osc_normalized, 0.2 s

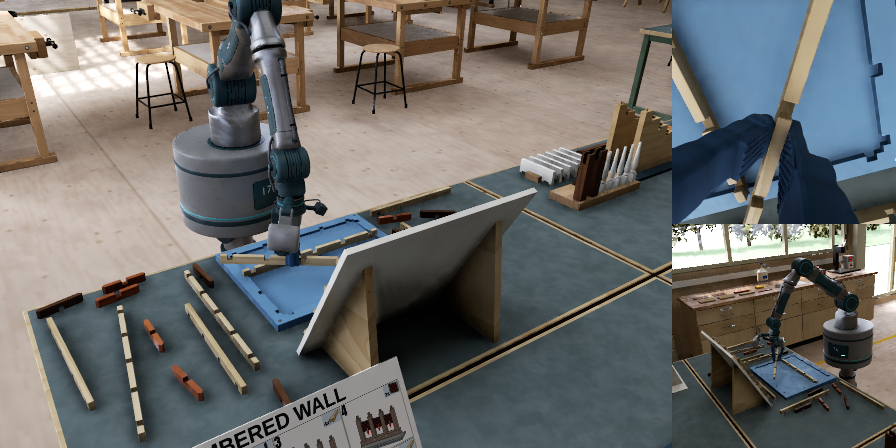R 473 -290 67, 0 -2 -100, 54 -84 2, 11. Base. Camera 1260 -1241 825, -50 72 -47, 82 57 0

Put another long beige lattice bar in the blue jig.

[0.094, 0.138, -0.003, -0.003, -0.011, 0.396, 1.00, 0.000, 0.000, 0.000]
